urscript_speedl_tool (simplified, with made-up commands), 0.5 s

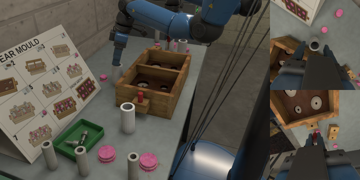R 165 395 1056, 0 100 1, -91 0 42, 16. L -79 421 875, -24 97 0, -2 0 100, 65. Base. Camera 555, 0 55 83, 100 0 0

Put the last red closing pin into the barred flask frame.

right: speedl(in_tool([0.019, -0.020, 0.019, 0.00, 0.01, -0.11]), a=5)
right: rq_move(255)
left: speedl(in_tool([0.000, 0.000, 0.000, 0.00, 0.00, 0.00]), a=5)
left: rq_move(79)
set_base([0.000, 0.000, 0.000])
